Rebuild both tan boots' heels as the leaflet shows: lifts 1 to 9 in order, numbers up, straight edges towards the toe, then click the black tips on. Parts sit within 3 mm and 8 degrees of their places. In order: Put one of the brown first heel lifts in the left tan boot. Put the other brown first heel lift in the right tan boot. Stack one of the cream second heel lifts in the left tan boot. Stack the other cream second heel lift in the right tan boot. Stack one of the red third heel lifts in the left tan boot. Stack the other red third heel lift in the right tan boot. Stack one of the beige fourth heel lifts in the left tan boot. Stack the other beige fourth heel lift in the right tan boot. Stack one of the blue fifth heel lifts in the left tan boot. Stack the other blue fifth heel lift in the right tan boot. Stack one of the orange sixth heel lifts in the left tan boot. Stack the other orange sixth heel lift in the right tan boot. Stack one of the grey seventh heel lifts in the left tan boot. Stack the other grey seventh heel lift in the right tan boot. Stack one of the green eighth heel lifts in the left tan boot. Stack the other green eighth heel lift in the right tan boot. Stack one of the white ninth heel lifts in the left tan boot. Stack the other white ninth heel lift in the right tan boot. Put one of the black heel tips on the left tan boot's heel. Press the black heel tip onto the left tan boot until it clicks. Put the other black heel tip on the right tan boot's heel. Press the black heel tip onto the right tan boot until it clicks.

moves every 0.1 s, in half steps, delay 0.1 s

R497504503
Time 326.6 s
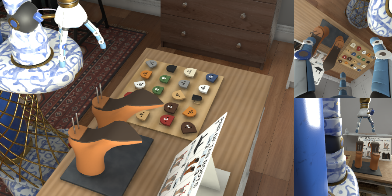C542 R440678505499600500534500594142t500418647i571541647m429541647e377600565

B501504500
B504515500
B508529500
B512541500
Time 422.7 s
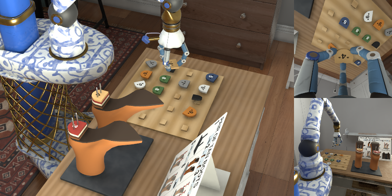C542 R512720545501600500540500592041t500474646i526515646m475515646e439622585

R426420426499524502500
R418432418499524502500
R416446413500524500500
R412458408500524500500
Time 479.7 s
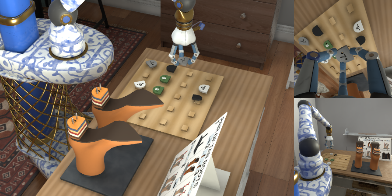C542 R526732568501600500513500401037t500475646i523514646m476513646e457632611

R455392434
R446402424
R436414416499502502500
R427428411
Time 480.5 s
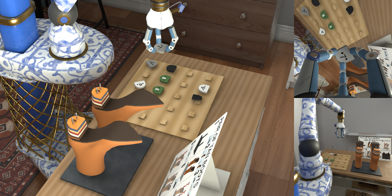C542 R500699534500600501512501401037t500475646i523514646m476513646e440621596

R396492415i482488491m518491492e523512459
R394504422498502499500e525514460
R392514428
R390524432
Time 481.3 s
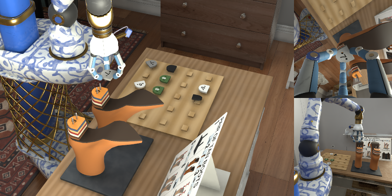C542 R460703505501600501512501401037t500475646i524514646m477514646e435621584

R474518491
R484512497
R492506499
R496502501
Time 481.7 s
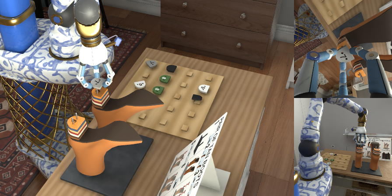C542 R453708502501600500511500401037t500475646i524514646m477514646e436621582

hold
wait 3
R497502503
R499504504499500497500
R499508502
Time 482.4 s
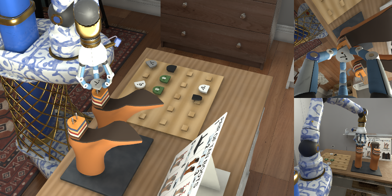C542 R453709502500600500511500401037t500475646i524514646m477514646e435621582

R497508501
R497508503
R497506503
R497504501
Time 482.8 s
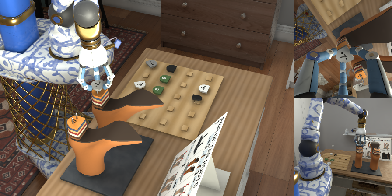C542 R453710502501600500511500401037t500475646i524514646m477514646e436621581

hold
hold
hold
hold
R497516503
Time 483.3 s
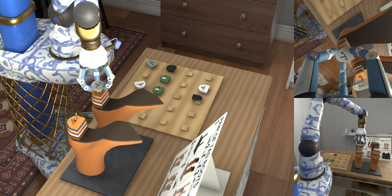C542 R453711502501600500511500401037t500475646i524514646m477514646e436622581

R497532503
R497530501
R497516501
R496506501
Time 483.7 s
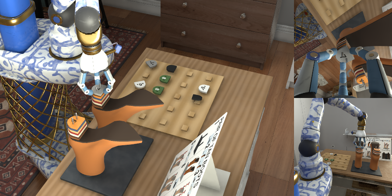C542 R453715502501600500511500401037t500475646i524514646m477514646e438622580

Ri481489490
R497502501
hold
hold
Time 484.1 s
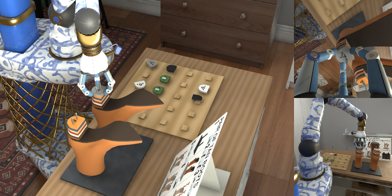C542 R453716502501600500511500401037t500475646i524514646m477514646e438623580

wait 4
Rt500507498i490494497m509495497
R497500501t500499500i499500500m501500500
Ri501500500m499500500
Rt500499500i501501500m499501500
Rt500498500i501501500m498501500
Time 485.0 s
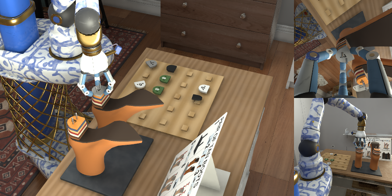C542 R453716502501600500511500401041t500473646i525514646m475514646e438623580

R497496501t500498500i502501500m498501500
R497478501t500496500i503502500m497502500
R499454504500502500500t500496500i502501500
R512436513i502501500e518506509
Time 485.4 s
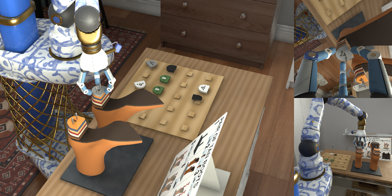C542 R453713502501600500511500401047t500469646i528516647m473516646e437622581

R531430526500502500500t500498500
R561448551500504500500
R582472573500506500500t500499500m499500501
R592496589500506500500
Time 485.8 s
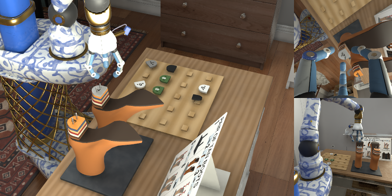C542 R463701509501600500509500400051t500467646i529517647m471517646e433620587

R587514596502504501500
R578526604502506501500
R572534608500506500500e547512536
R562540613500506500500e550514539
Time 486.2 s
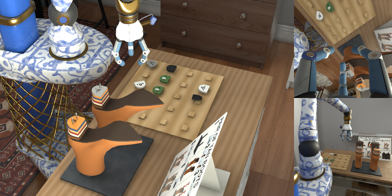C542 R484706532500600500504500400052t500466646i529517647m470517647e429618596

R554544612500506500500e553516537
R544550615501506498500e554516540
R537552617501506498500
R530556619500506500500
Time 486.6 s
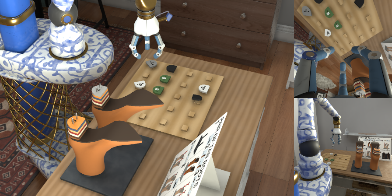C542 R494715553500600500501500400052t500466646i529517647m471517647e430618601

R522560618500506500500
R513564615
R506568615501504498500
R501572613501504498500e562536564
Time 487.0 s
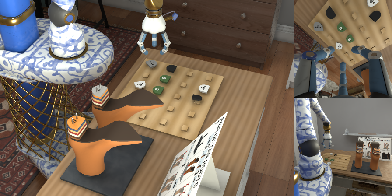C542 R500731581500600499497499400052t500466646i529517647m471517647e434620611

R493576610501504498500
R487580604
R484584594502502501500
R485576573
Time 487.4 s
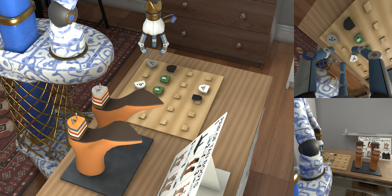C542 R499746600500600499495499400052t500466646i529517647m471517647e438623620

R487564550
R490544528
R493530514501500498500
R496516505
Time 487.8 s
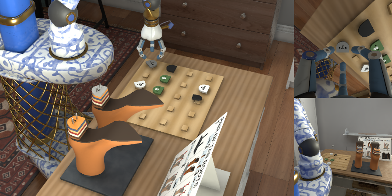C542 R497759610499600500495500400052t500466646i529517647m471517647e445629627

R497510501
hold
hold
hold
R501520503
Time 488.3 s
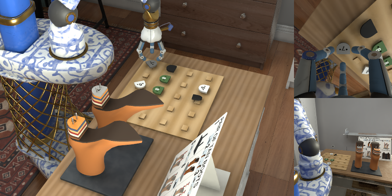C542 R497760610500600500495500400052t500466646i529517647m471517647e447630628

R504542501
R504546501
R499536502
R496520501
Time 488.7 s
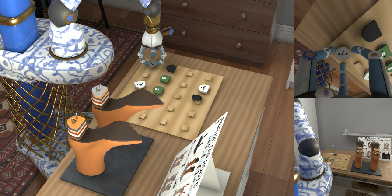C542 R498768610500600500495500400052t500466646i529517647m471517647e454635628

R496508501501498498500
hold
hold
R499502502t500502500i498499500m503499500
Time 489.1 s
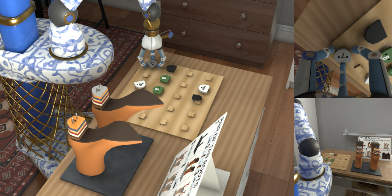C542 R497770610500600500495500400052t500466646i529517647m471517647e455635627

R499504502t500505500i496498500m505497500
Ri496498500m505497500
Rt500505500i496498500m505497500
Rt500505500i496497500m504498500
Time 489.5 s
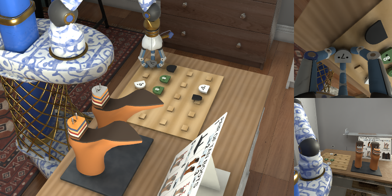C542 R498770610500600500496500400043t500471646i526515647m475514647e455635628

R497498501t500501500i498499500m502499499
R497480501500498500500t500505498i492496497m509495496
R496454499500494500500t500511495i485491493m516491492
R496422499500488500500t500516493i480489490m520488490
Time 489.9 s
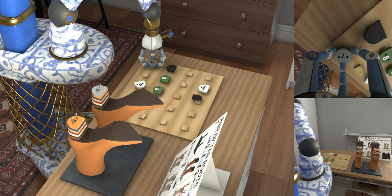C542 R498769610500600500496500400040t500472647i525514647m476514647e454634627

R499400496500484500500t500515494e456470493
R503382491498476499500
R506372483497470501500t500514495i482490492
R508368471497464501500
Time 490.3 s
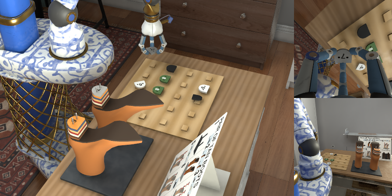C542 R498749609501600501508501400037t500474646i523513646m477513646e439625624

R509370461497458501500
R513376451498452499500
R515384440498450499500
R515392427497450501500
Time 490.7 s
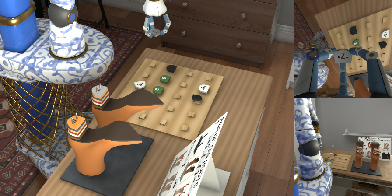C542 R502719599501600501542500409037t500473646i524513646m477513646e423616606

R513402414497450501500
R513416403500448500500
R508428393498448499500
R502442384498448499500
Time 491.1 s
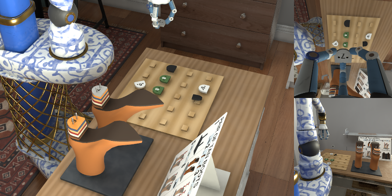C542 R505702582500600501569500427037t500473646i524513646m477513646e423616602

R496456380498450499500
R486468376498450499500
R478476376496450499500
R468484374496448499500
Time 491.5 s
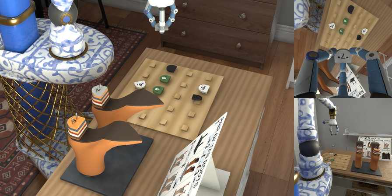C542 R505691553500600501593500462037t500473646i524513646m477513646e432618598

R461492376496448501500
R453498380497450501500e582536453
R445504383498450499500e575538444
R440510388496450499500
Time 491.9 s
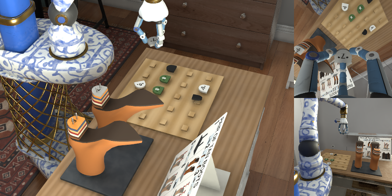C542 R497690526500600501600500499037t500473646i524513646m477513646e440622589

R431512389496448499500
R425516393498450499500
R421520400497456501500
R414522406496462501500
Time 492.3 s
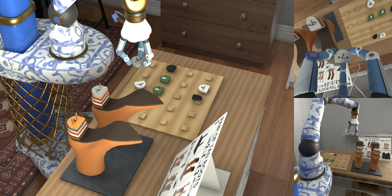C542 R484692505500600501595499531037t500473646i524513646m477513646e442624580

R408526411496466499500
R403530413498472499500
R399532418497478501500e514544422
R398534428497486501500t500514494i481491492m518488491
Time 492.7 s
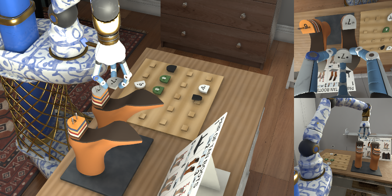C542 R465698485500600501584499554037t500473646i524513646m477513646e440628566

R403534438497492501500
R414532449
R432528464
R454522480
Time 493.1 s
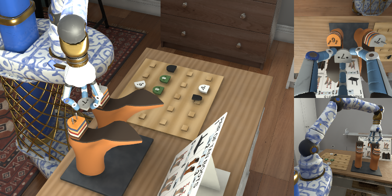C542 R445705471500600501580499560037t500473646i523514646m477512646e436633555

R470514489
R483508494
R490504499
R496502501i482490492m519490491
